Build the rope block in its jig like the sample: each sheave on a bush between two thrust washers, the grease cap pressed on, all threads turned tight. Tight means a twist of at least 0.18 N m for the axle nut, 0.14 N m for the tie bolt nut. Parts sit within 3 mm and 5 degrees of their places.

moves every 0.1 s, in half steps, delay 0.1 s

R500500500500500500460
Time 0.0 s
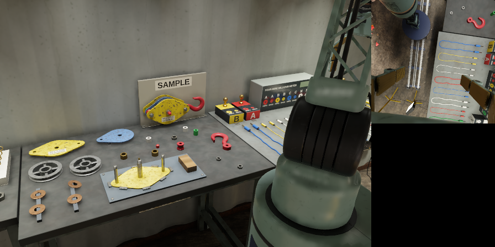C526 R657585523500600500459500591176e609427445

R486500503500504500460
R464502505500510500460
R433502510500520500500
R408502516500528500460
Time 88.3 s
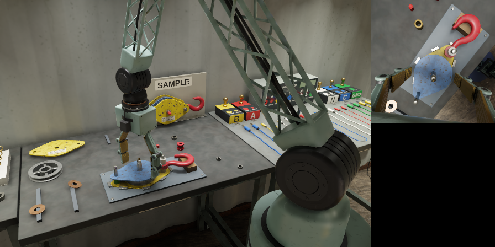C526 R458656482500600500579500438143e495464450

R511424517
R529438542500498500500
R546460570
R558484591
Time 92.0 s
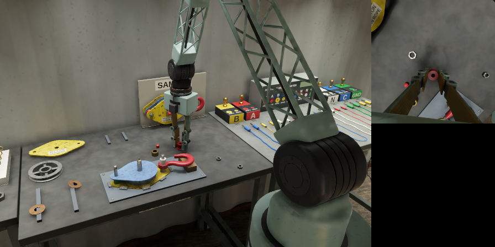C526 R496667539500600500581500441031e520479489

R500496500
R500478500
R497456497
R489428489
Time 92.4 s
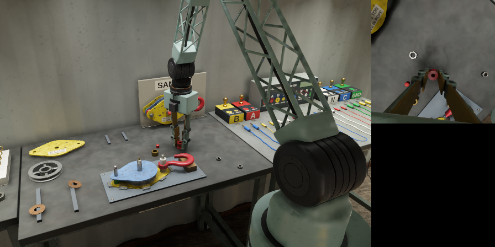C526 R495663539500600500581500441031e521476486

R479414478499498498500
R465412458499492498500
R451426444499484498500
R440446433498480501500
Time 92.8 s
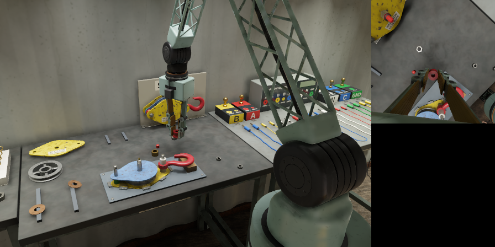C526 R489646531500600501584501446031e521464471

R436462426498478501500
R432476421496480501500
R428482418496482501500
R428490418496484501500
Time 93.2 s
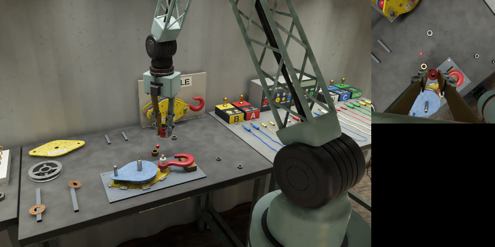C526 R475640515501600502591500458031e515459459

R430496417496484501500
R428498418496482501500
R428500418496480501500
R428502418497482503500
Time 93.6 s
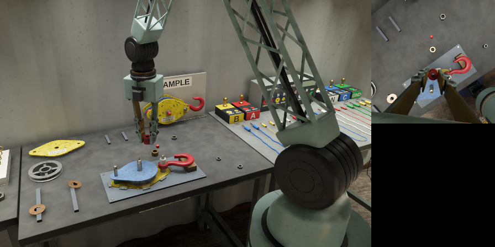C526 R460639498501600501595499470031e507458449

R428502418497482503500
R428500418497482503500
R430502417496482501500
R438508427496484501500
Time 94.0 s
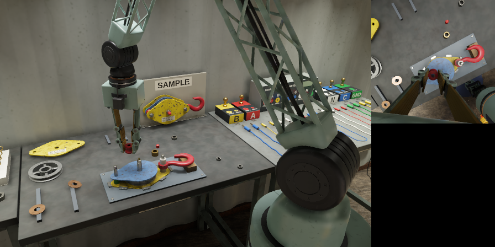C526 R446639481501600502598499483031e498458439

R448516441496486501500
R467520463497490503500
R483520483
R496514495
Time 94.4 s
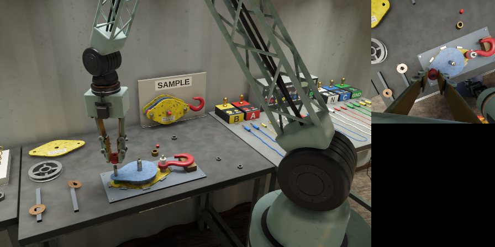C526 R438642473501600501599499490031e492460436

hold
hold
hold
hold
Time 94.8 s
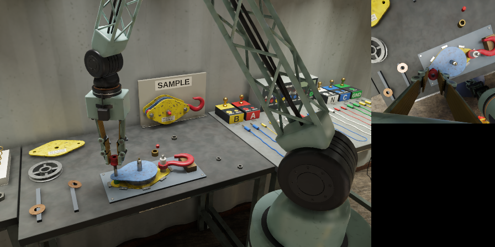C526 R438643473500600500599500490031e492460436

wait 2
R500510500
R500520500
R498532501
R500534500
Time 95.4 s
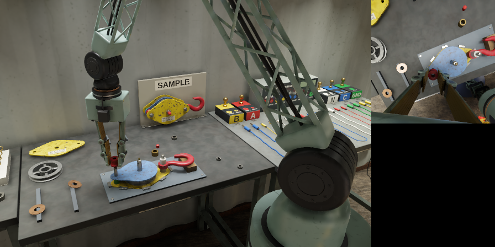C526 R438647473500600500599500490031e490462438

R500540500
R500544500
R500536500
R500520500
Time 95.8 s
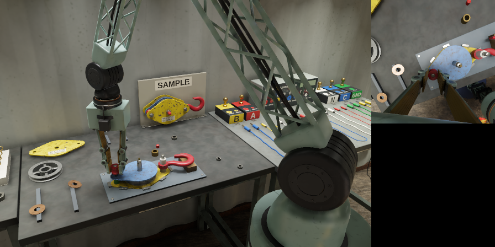C526 R438655473500600500599500490031e485467441

R500506500
hold
hold
R500500500
hold
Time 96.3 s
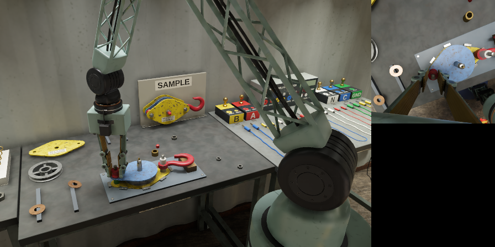C526 R438657473500600500599500490031e484468442

hold
R500500500500500500531
R500498500
hold
R500494500
R500476500
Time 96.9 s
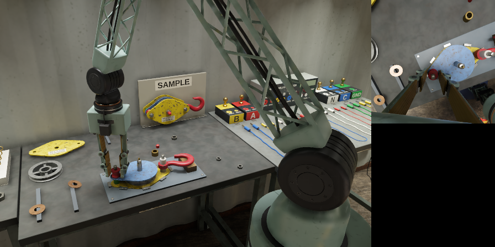C526 R438656473500600500599500490055e484467441

R497454499
R488438492
R472436483
R447450467
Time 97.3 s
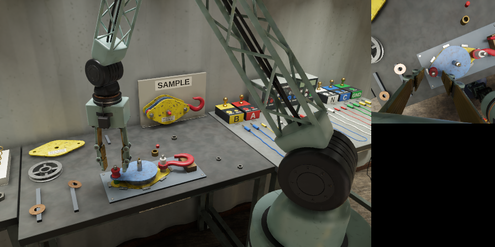C526 R436646472499600501599501490062e490461436

R422470453
R406492444
R404504440
R405510442
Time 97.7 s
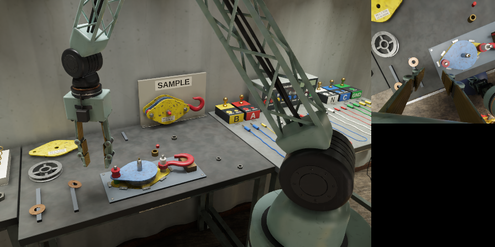C526 R420641462501600501599499490062e482463427

R404514440
R405516442
R405520442
R406528444
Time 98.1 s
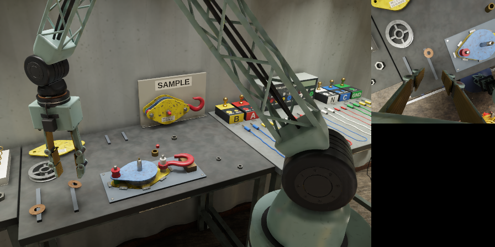C526 R401643450502600501599499490062e470470421

R410536444
R424548452
R441556463
R464552479
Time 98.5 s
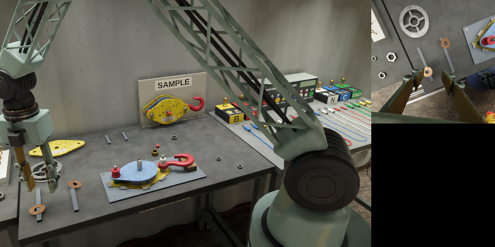C526 R384651439502600501599498490062e457480416

R484536491
R497518497
hold
hold
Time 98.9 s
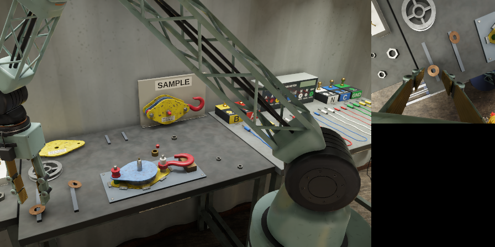C526 R380657437501600501599499490062e454483416

hold
hold
hold
hold
R501514502
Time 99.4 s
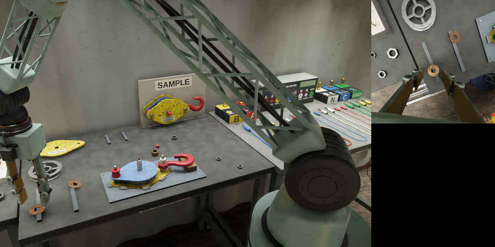C526 R381657437500600500599500490062e455483416

R503528501
R501538502
R500534500
R500524500
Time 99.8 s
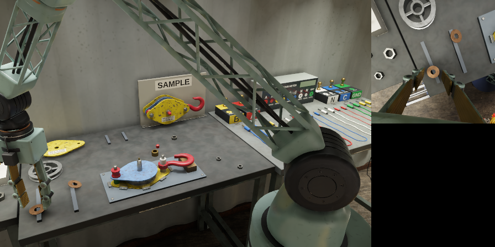C526 R381664438500600500599500490062e452487417

R500516500
hold
hold
hold
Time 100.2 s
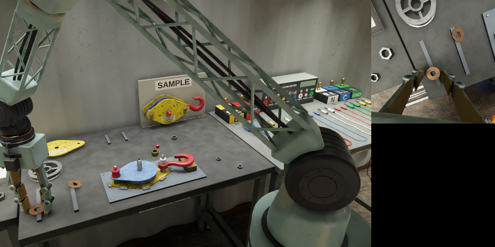C526 R381666438500600500599500490062e451488418

R500500500500500500472
hold
hold
hold
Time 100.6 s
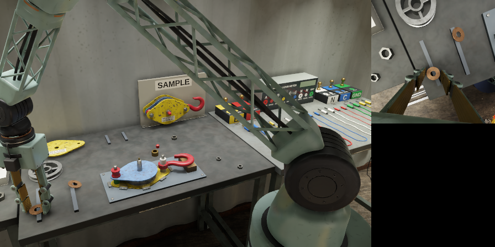C526 R381666438500600500599500490046e451488418

hold
hold
R502496499
R503476501
R508452503
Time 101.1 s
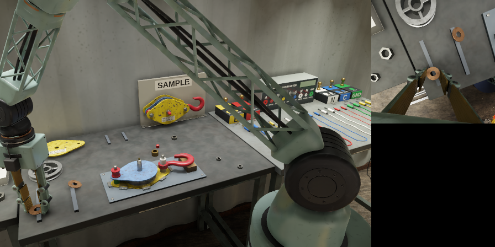C526 R381665437500600500599500490045e452487417

R522426513
R541412523
R565418537
R580436547
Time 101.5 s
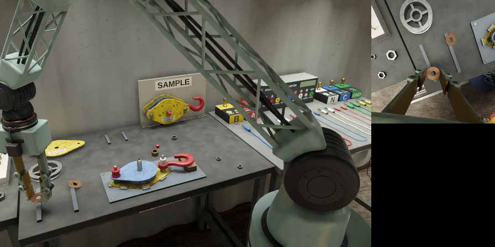C526 R387650441499600501599501490045e464474418

R591458553
R596470556
R599482557
R601490558
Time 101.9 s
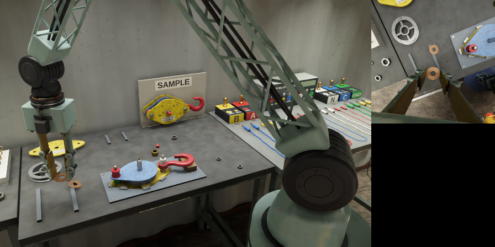C526 R406641452498600500599502490045e478465424

R601496558
R601498558
R601500558
R603502557
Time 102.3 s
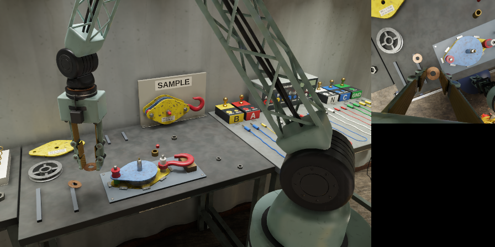C526 R429640465498600500599502490045e490459431

R601502558
R599502559
R593504554
R584506547
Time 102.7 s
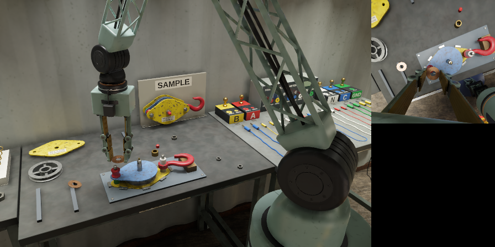C526 R447640475498600500599502490045e501456438

R560510535
R536512521
R514510510
hold
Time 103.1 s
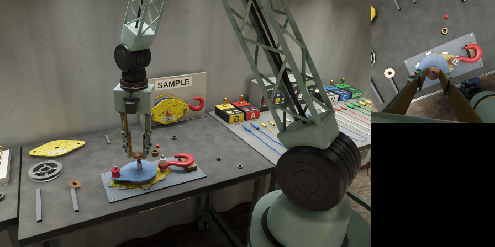C526 R458642482499600500599501490045e504456442

hold
hold
hold
hold
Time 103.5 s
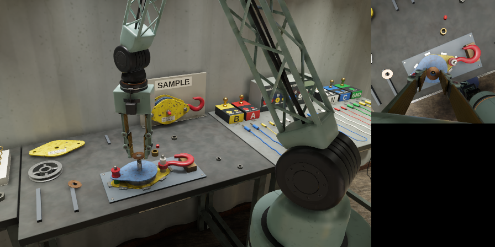C526 R458642482500600500599500490045e504456442

hold
R500510500
R500520500
R500526500
R500526500
R500528500
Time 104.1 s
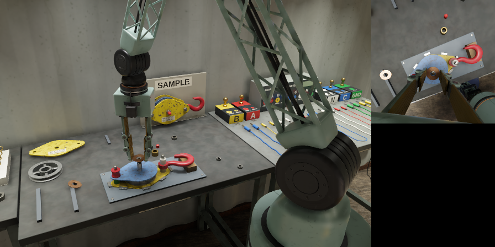C526 R458646482500600500599500490045e501459444

R500532500
R500536500
R500538500
R500528500
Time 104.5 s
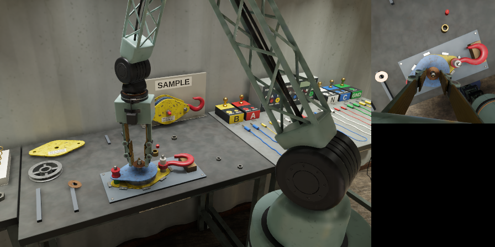C526 R458654482500600500599500490045e496463448

R500516500
hold
R500502500
hold
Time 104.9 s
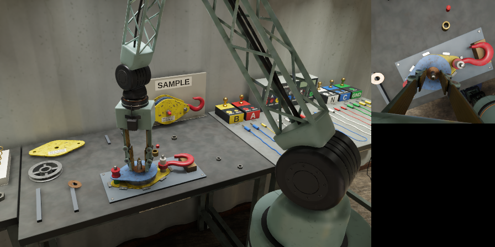C526 R458656482500600500599500490045e495464449

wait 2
R500498500500500500515
hold
R500498500
R500494500
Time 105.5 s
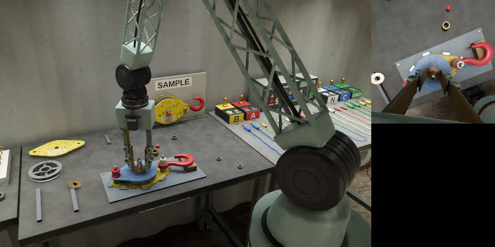C526 R458656482500600500599500490056e495464449

R500476500
R501456502
R503440514
R508436531
